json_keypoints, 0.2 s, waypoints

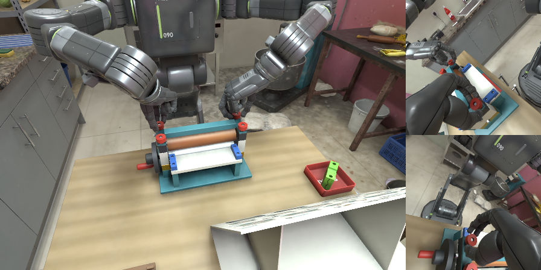R 462 -124 1060, 0 1 -100, -93 38 0, 23, tips 15 29 124, 24 66 125, 6 68 125, -10 42 56, -22 42 52. L 464 100 1058, 0 1 -100, 23 97 1, 22, tips 16 -29 124, 23 -67 125, 6 -66 125, -10 -42 56, -22 -41 51. Base. Camera 966 -112 1429, -75 17 -64, 23 97 -1
{"right": {"points": [461.1, -125.2, 1179.9, 481.5, -132.4, 1059.9, 441.5, -116.1, 1059.9], "thumb": [15.2, 28.8, 123.7], "index": [24.4, 66.1, 125.0], "middle": [6.3, 68.0, 124.9], "ring": [-9.9, 41.8, 56.4], "little": [-22.3, 41.7, 51.7]}, "left": {"points": [464.7, 98.9, 1177.9, 469.2, 120.5, 1058.0, 459.4, 79.2, 1057.7], "thumb": [16.3, -29.3, 124.1], "index": [23.4, -67.1, 125.0], "middle": [5.5, -66.3, 124.9], "ring": [-10.4, -42.3, 55.9], "little": [-21.8, -41.3, 51.0]}, "base": [0.0, 0.0, 0.000]}

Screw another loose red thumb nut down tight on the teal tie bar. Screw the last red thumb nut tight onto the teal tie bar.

{"right": {"points": [461.0, -123.4, 1180.1, 481.7, -125.2, 1060.1, 440.4, -119.6, 1060.2], "thumb": [14.9, 27.4, 123.6], "index": [23.4, 63.1, 124.9], "middle": [6.3, 64.0, 124.9], "ring": [-9.9, 39.8, 66.2], "little": [-21.3, 38.7, 59.7]}, "left": {"points": [463.1, 101.3, 1178.8, 462.3, 121.3, 1058.8, 463.5, 80.8, 1058.9], "thumb": [15.3, -30.3, 124.2], "index": [23.4, -63.1, 125.0], "middle": [6.6, -67.4, 125.0], "ring": [-10.4, -40.3, 65.9], "little": [-20.8, -39.3, 60.0]}}
